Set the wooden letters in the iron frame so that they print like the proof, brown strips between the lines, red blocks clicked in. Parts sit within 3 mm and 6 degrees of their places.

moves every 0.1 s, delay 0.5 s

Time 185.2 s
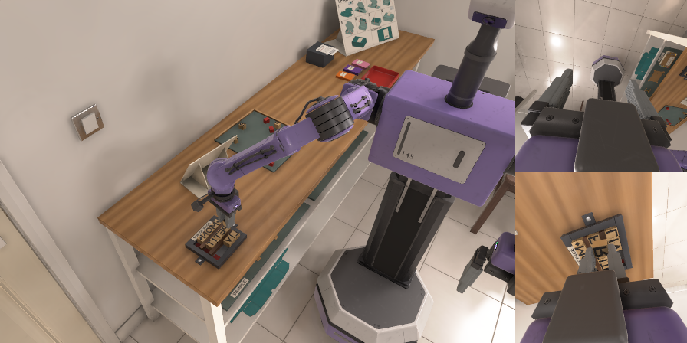C545 R472739431500600501574500433024e539634427 L593644321500600500417500556094e655603375

hold
hold
R500503500500500499500
R500507501
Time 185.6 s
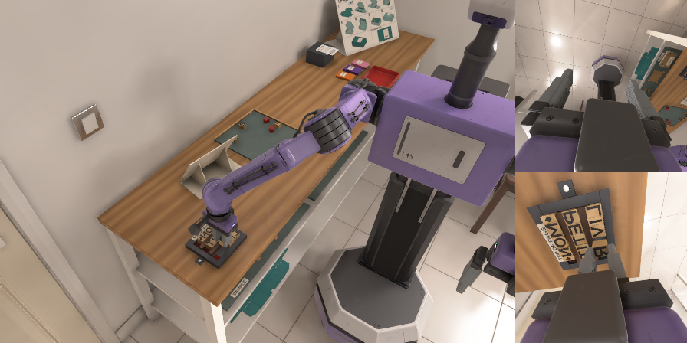C545 R471744419500600500582500442024e539640425 L592644321500600500417500556094e655603375

R501511501
R500513501
R500511500
R500507500
R499503500
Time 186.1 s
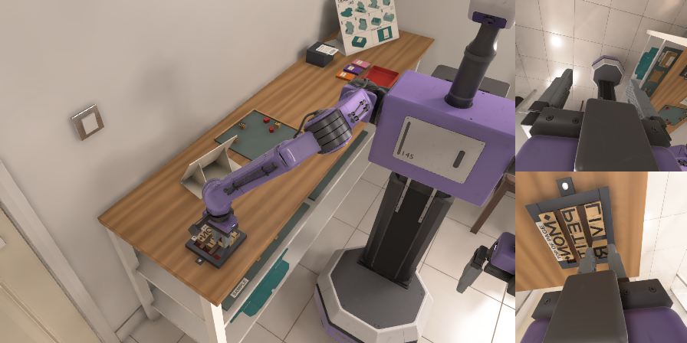C545 R470744419500600500582500442024e539640425 L592644321500600500417500556094e655603375

R499502501
R499504501
R499508501
R500509501
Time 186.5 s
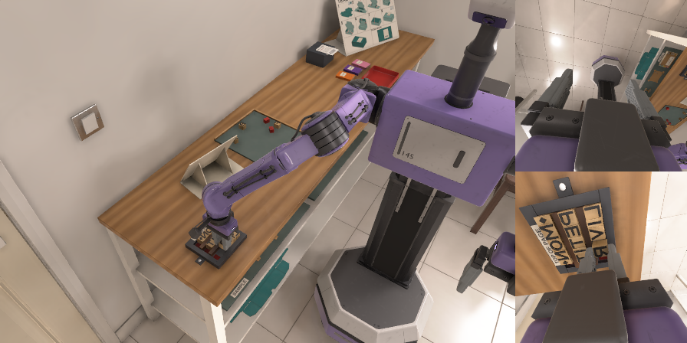C545 R471748419501600500582500442024e537642425 L592644321500600500417500556094e655603375

R501508501
R501505501
R502503502
hold
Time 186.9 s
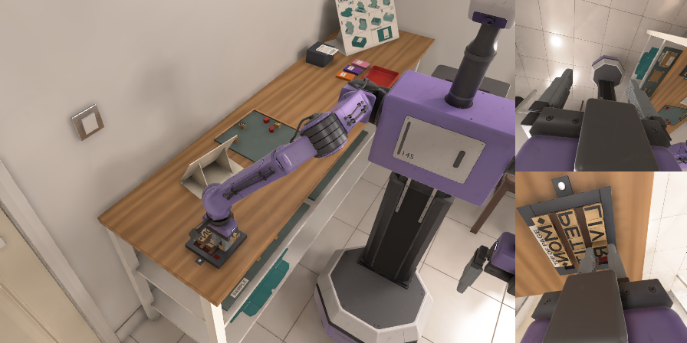C545 R470749419500600500582500442024e537643426 L593643321500600500417500556094e655603375

hold
R501501501
hold
hold
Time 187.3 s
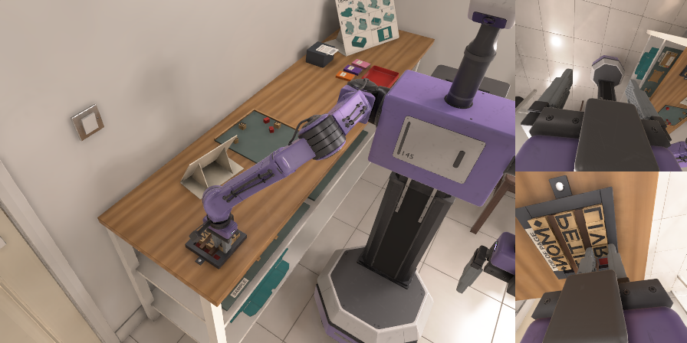C545 R470752419500600500582500442024e536645426 L592644321500600500417500556094e655603375

R500501501500501500510
R500501501500501500503
R499501501
hold
R499500500
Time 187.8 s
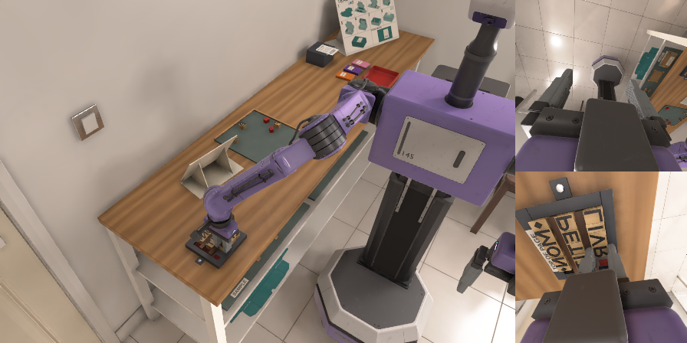C545 R471752420500600500582500442024e536644426 L593644321500600500417500556094e655603375

R500497499
R500492499
R500477500
R500461500e511477500
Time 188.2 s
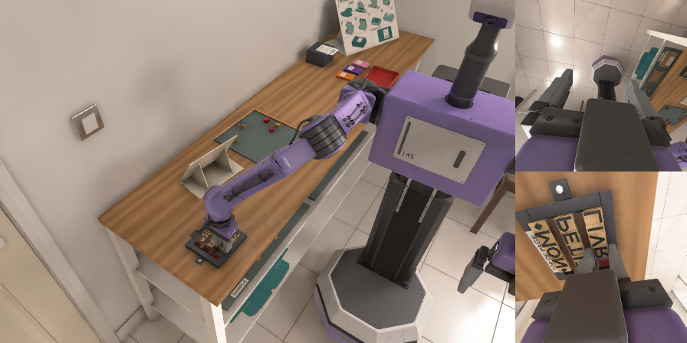C545 R471752420500600500581500442027e536645426 L593644321500600500417500556094e655603375

R500441500e516466502
R501429500500500500504e520461504
R501423500e520459508
R500425501e519462510
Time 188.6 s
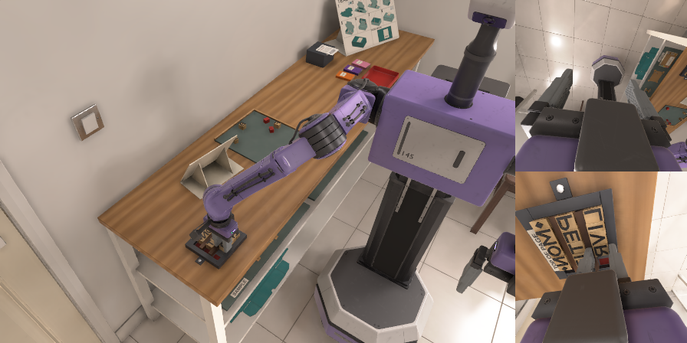C545 R470750420500600500581500442027e536644426 L592644321500600500417500556094e655603375

R500437506e515468510
R500450515501501499500
R501465531501502499500
R502475547501503499500
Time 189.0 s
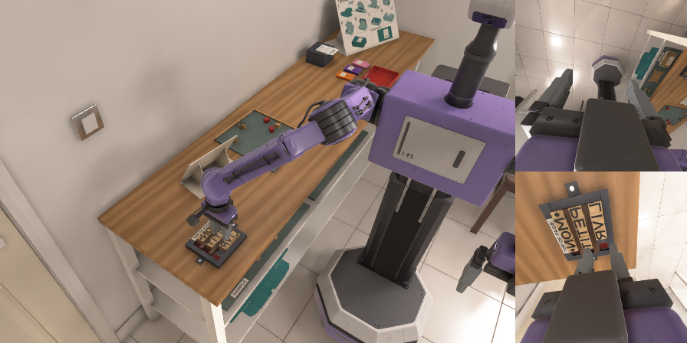C545 R470731419500600500581500442031e541634426 L592644321500600500417500556094e655603375

R503481564500505500500
R503483575500506500500e499480518
R504485581500506500500e495482519
R504487583500506500500e491484521
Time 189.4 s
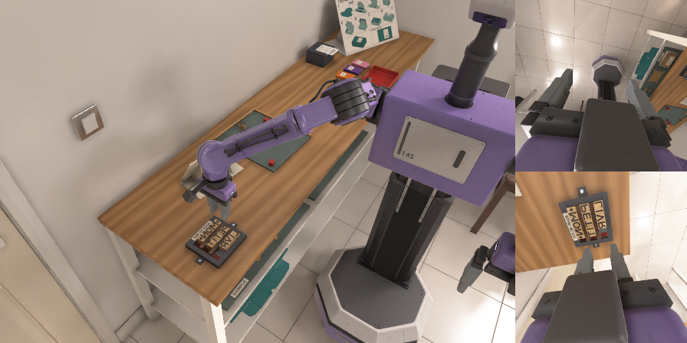C545 R471711422500600500581500441031e547622429 L593643321500600500417500556094e655603375

R504490584500506500500e486485523
R504493585501506500500e482488525
R504495585501506500500e478490527
R504498585501506499500e474493530
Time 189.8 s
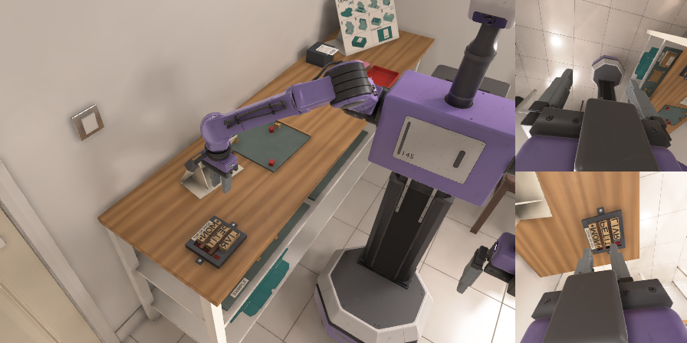C545 R471704443500600500578500437031e547615435 L593644321500600500417500556094e655603375

R504500585501506500500e471496533
R503504585501506500500e469499536
R503506586501506500500e467502540
R503509585501506500500e466505544
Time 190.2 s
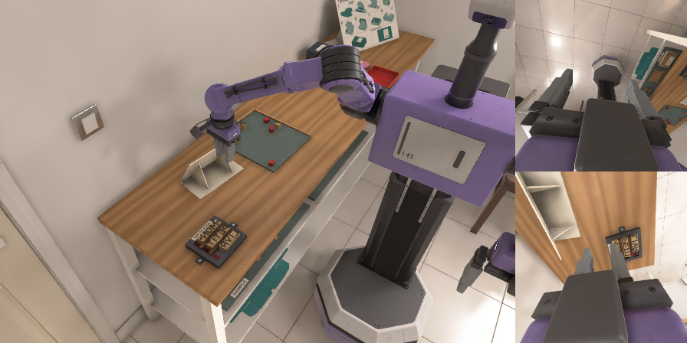C545 R472700471500600499573500432031e544609442 L592644321500600500417500556094e655603375

R503511585501506500500e467508547
R503514585501506500500e468512550
R503516583501506501500e470515553
R503519580501506501500
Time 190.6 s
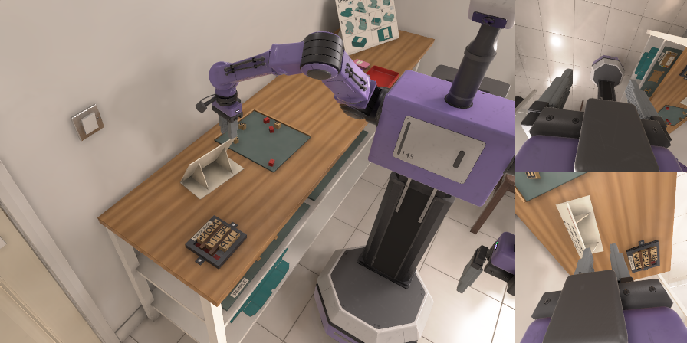C545 R474701499500600499568499427031e534607453 L592644321500600500417500556094e655603375

R502525568501505501500
R502532553501504500500
R501543534
R499553519
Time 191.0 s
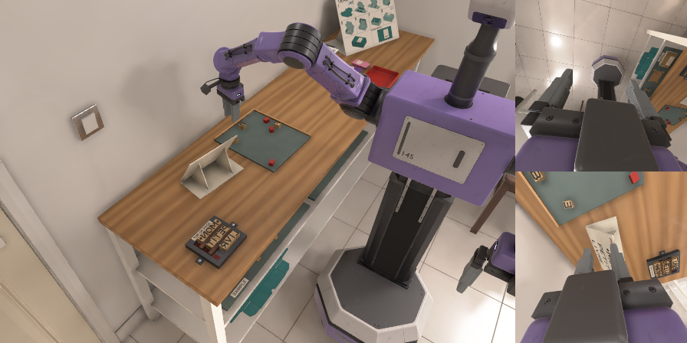C545 R475705527501600499563499422031e523609469 L592644321500600500417500556094e655603375

R498561508
R499564503
R499560501
R499551500501501501500
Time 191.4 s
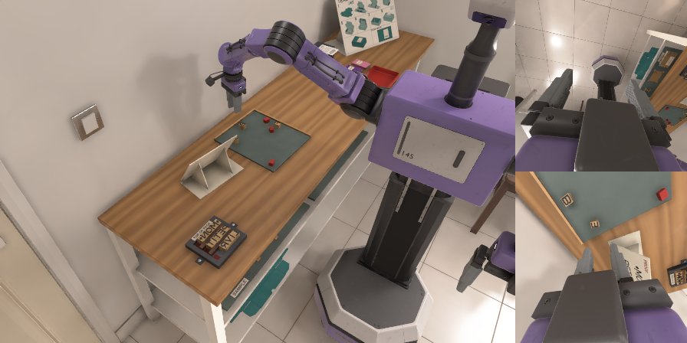C545 R476713549500600499558499419031e515615486 L592643321500600500417500556094e655603375

R499535500
R500520500
R500509500
hold
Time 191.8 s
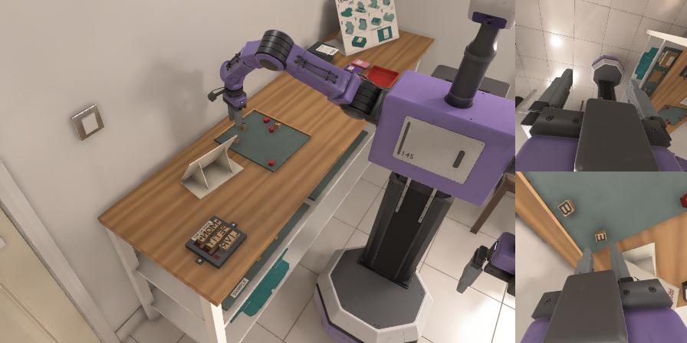C545 R476733552501600499558499418031e509625495 L592644321500600500417500556094e655603375

hold
hold
R499503500500499500500
R499507499
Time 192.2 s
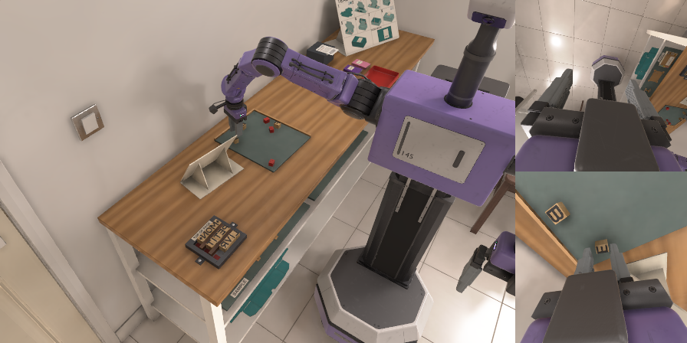C545 R475745552500600500557500418031e507632500 L592643321500600500417500556094e655603375

R500512499
R500515499
R500514500
R500510501
R500505500
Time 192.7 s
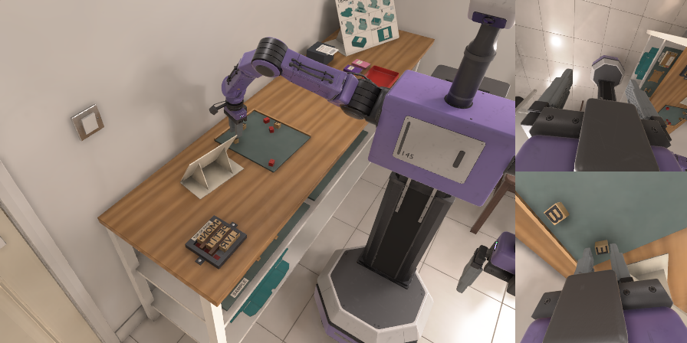C545 R475746552500600500557500418031e507633500 L592643321500600500417500556094e655603375

hold
hold
hold
R500500500500500500487
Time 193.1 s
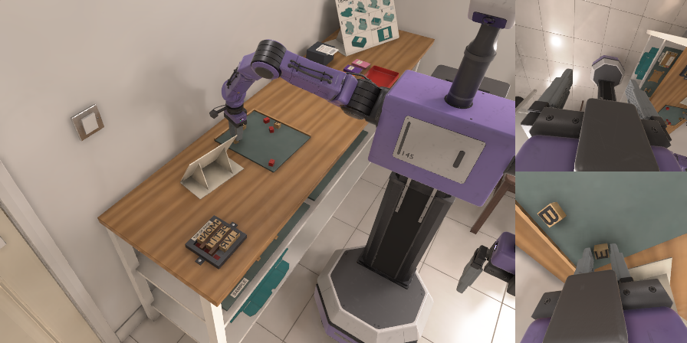C545 R475750552500600500558500418031e506636502 L592644321500600500417500556094e655603375

hold
hold
hold
hold
